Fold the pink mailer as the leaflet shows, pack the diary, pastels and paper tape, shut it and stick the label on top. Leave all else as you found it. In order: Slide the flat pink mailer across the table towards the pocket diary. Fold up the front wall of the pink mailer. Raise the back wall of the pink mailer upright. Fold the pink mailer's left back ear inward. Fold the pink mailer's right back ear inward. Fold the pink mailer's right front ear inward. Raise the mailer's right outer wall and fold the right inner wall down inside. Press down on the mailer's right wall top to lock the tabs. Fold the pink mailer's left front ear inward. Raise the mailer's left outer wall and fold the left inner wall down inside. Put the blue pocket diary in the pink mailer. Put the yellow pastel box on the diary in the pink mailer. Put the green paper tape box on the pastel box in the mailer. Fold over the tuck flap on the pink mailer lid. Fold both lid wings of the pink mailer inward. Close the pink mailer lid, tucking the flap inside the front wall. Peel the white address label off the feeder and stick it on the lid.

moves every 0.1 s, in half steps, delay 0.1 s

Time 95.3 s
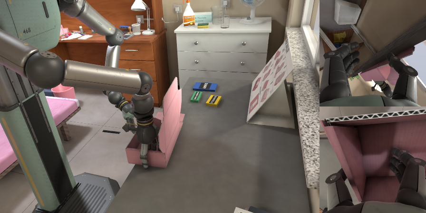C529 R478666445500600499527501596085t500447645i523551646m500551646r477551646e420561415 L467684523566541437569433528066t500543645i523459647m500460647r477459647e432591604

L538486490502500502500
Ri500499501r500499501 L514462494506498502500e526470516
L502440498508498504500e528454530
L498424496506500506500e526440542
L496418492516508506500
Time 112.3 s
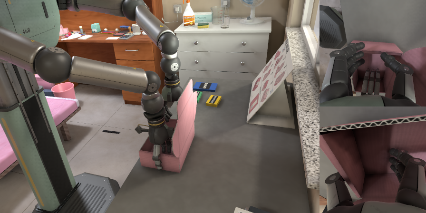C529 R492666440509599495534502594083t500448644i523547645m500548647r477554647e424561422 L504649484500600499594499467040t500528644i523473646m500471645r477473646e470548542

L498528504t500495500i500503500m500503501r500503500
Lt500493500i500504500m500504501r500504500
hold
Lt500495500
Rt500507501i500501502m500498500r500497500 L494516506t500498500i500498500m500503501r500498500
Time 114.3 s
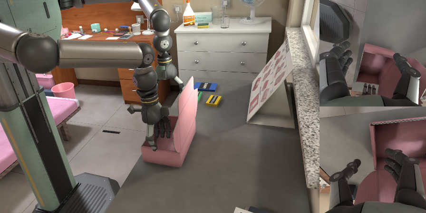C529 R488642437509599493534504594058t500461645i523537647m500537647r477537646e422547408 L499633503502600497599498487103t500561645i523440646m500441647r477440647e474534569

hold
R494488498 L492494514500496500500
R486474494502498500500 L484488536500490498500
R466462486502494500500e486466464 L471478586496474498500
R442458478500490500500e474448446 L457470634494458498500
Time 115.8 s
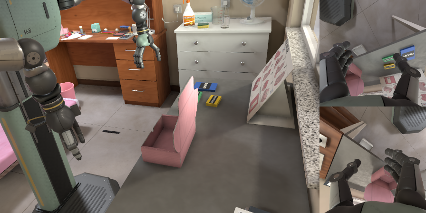C529 R424622407515599501456506590058t500461645i523537647m500537647r477537646e362530364 L476620578510599487577500564103t500561645i523440646m500441647r477440647e424531640

R418490457498466498500
R442492470498474498500 L500500500
R468494484500486500500
hold
R498500500
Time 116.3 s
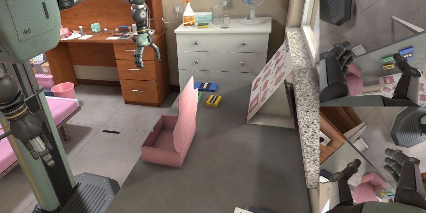C529 R408620398517599504436508577058t500461645i523537647m500537647r477537646e333531364 L476620578510599487577500564103t500561645i523440646m500441647r477440647e422531641

hold
hold
hold
R496498500 L496498502
R496498500
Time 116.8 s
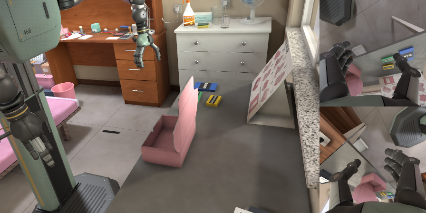C529 R408621398516599504436507577058t500461645i523537647m500537647r477537646e333531364 L477620578510599487577500564103t500561645i523440646m500441647r477440647e422531641

R496498500 L498498502
hold
hold
hold
B503503495
B512511482
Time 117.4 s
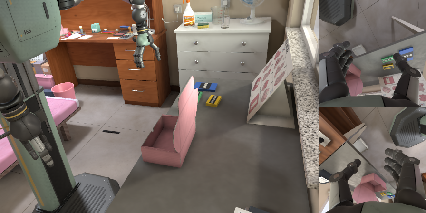C529 R408620398516599504437507577058t500461645i523537647m500537647r477537646e332531365 L477620579510599487577500564103t500561645i523440646m500441647r477440647e422531641

B524521464
B533529449
B539534442
B539534442
B533529451
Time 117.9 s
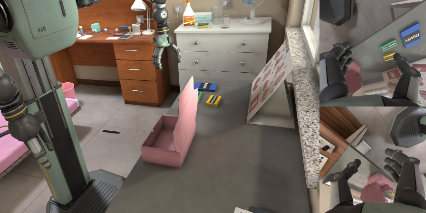C529 R408620397517599501450507586058t500461645i523537647m500537647r477537646e329531375 L506620564508599486586501551103t500561645i523440646m500441647r477440647e457531636

B522520465
B509508484
hold
hold
hold
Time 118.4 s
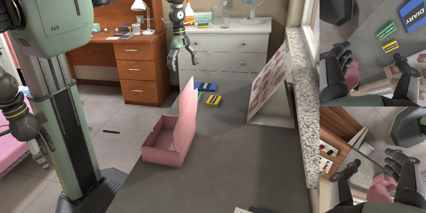C529 R407620397517599500458507590058t500461645i523537647m500537647r477537646e325531383 L519620555507599485590500543103t500561645i523440646m500441647r477440647e482531629

hold
hold
hold
hold
hold
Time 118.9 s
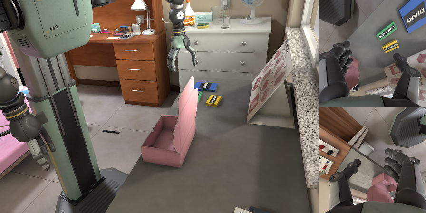C529 R408620397516599500458507590058t500461645i523537647m500537647r477537646e326531383 L520620554506599485590501543103t500561645i523440646m500441647r477440647e482531628

hold
L522520530502480504500
L548544562506460508500
L565558586508446512500
L571562594508440510500
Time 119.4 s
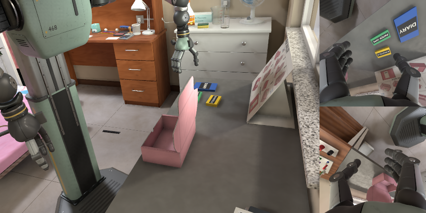C529 R407620397517599500458507590058t500461645i523537647m500537647r477537646e326531383 L526626563505599489580503560103t500561645i523440646m500441647r477440647e482532628

L571564598510438508500
L567560592512440506500
L556550576510450504500
L540536554506464502500
L520518530504480500500
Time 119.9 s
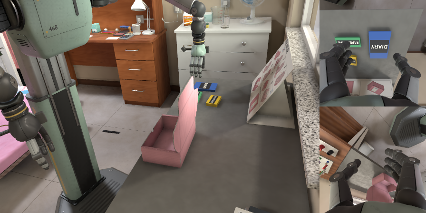C529 R407620397517599500458507590058t500461645i523537647m500537647r477537646e326531383 L544643587500600499539501592103t500561645i523440646m500441647r477440647e488534623

hold
L498498500
hold
L500502500
L508522502
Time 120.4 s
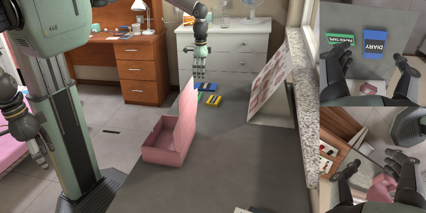C529 R407620397517599500458507590058t500461645i523537647m500537647r477537646e326531383 L546644589500600500533500594103t500561645i523440646m500441647r477440647e490535621

L518546502
L522562502500498500500e536520460
L520566504e534522458
L514560502
L502556502
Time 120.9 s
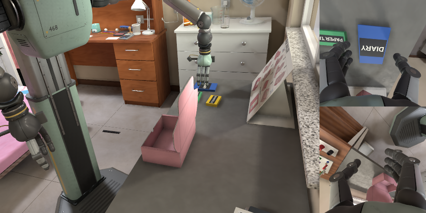C529 R408620397517599500458507590058t500461645i523537647m500537647r477537646e326531383 L551660589500600500533500595103t500561645i523440646m500441647r477440647e497541612

L498544502
L498534502
L498520500
hold
hold
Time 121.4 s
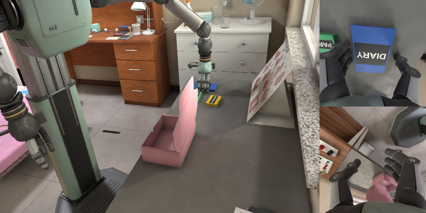C529 R407620397517599500458507590058t500461645i523537647m500537647r477537646e326531383 L551667590500600499532501595103t500562645i523440646m500440647r477440647e499544609

hold
Lt500495500i500504500m500503500r500503500
Lt500491500i500508500m500507500r500507500
Lt500487500i500511500m500510500r500510500
Li500513500m500513500r500513500
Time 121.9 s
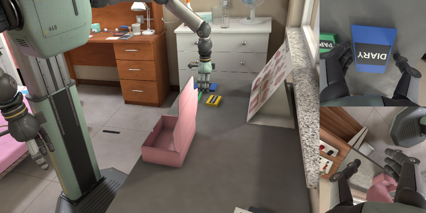C529 R407620397517599500458507590058t500461645i523537647m500537647r477537646e326531383 L551667589500600499533501595099t500560644i523443646m500442646r477442646e499544609

Lt500490501i500514501m500513501r500513501
L498508504t500492501i500513501m500513501r500513501
Lt500493501i500506501m500506501r500511501
Lt500495500i500501500m500505500r500505500
Lt500502500i500501500m500501500r500501500
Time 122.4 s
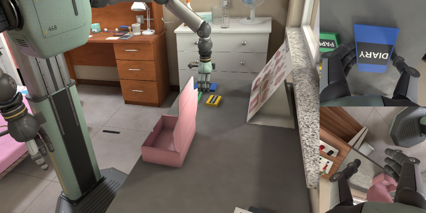C529 R407621396517599500458507590058t500461645i523537647m500537647r477537646e326531383 L551667589500600499533501594082t500553645i523453646m500452647r477452647e499544609

Lt500498500i500503500m500503500r500503500
Lt500493500i500506500m500506500r500506500
Lt500490500i500508500m500507500r500507500
hold
Lt500488500i500510500m500510500r500509500
Lr500510500
Li500510500
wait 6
L498504508
L498496508
L498478506
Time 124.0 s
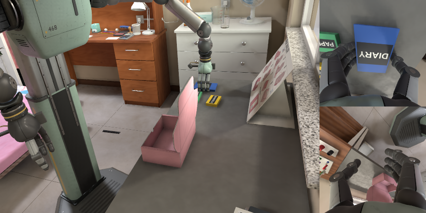C529 R407621397517599500458507590058t500461645i523537647m500537647r477537646e326531383 L551667589500600499533501595080t500552645i523454646m500454646r477453646e499544609

L498452500
L494426492
L488408476
L482406452
L474414428
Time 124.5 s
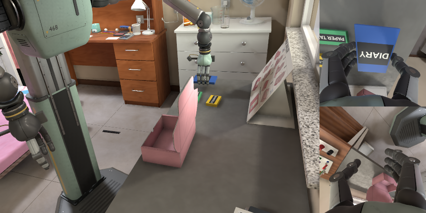C529 R407620397517599500458507590058t500461645i523537647m500537647r477537646e326531383 L550651586501600500532500595080t500552645i523455646m500455646r477454646e494537616

L461436410
L451462404e516490484
L443482402e522496474
L433486396e526500468
L425488392e530504460
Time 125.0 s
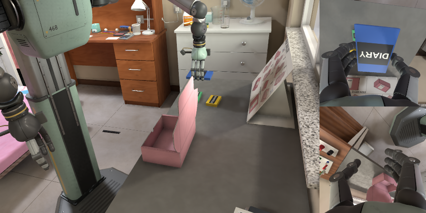C529 R407620397517599500458507590058t500461645i523537647m500537647r477537646e326531383 L539639564501600500533500595080t500552645i523455646m500455646r477454646e496534614

L423490388e536502450
L425494384
L431494384
L441496382
L449500378
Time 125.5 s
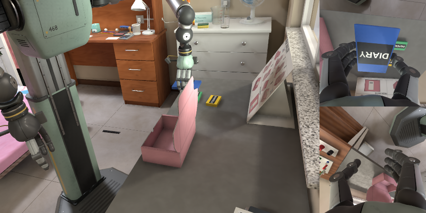C529 R407620397517599500458507590058t500461645i523537647m500537647r477537646e326531383 L520637533500600500533499595080t500552645i523455646m500455646r477454646e506536599

L455500372500502500500e537514378
L455502360498502500500e533494352
L455504352e521490344
L459502358e503506348
L461504362e489514356
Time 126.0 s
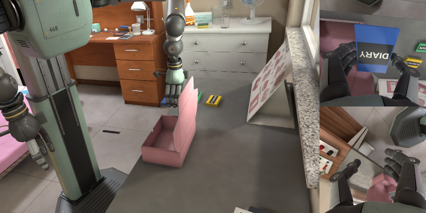C529 R407621397516599500458507590058t500461645i523537647m500537647r477537646e326532383 L507638497500600500533500594080t500552645i523455646m500455646r477454646e515537563

L465506376e479516370
L471504396e475512394
L478502422498502500500
L486500450
L494498482
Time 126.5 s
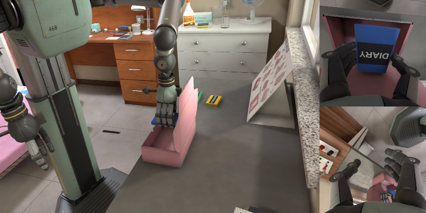C529 R407621396517599500458507590058t500461645i523537647m500537647r477537646e326531383 L499639465500600500534500594080t500552645i523455646m500455646r477454646e510540532

hold
hold
hold
hold
hold
